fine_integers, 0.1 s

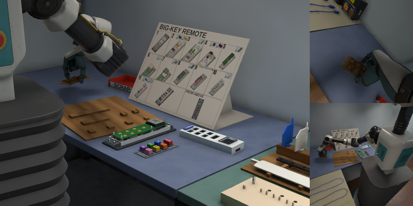R 519 -475 65, 3 2 -100, 90 44 4, 28, tips 15 18 124, 16 77 125, 7 45 63, -10 43 56, -22 42 51. Base. Camera -1197 253 582, 80 -50 -32, -53 -85 -1
51858,-47495,6532,16585,26511,531,2836,1518,1762,12430,1561,7697,12542,653,4498,6255,-1044,4310,5559,-2216,4212,5073,0,0,0

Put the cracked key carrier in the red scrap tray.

50890,-51483,6527,20261,23692,919,1321,1628,3437,12115,1721,5913,12232,657,4422,6337,-1066,4340,5548,-2159,4167,5107,7,3,1
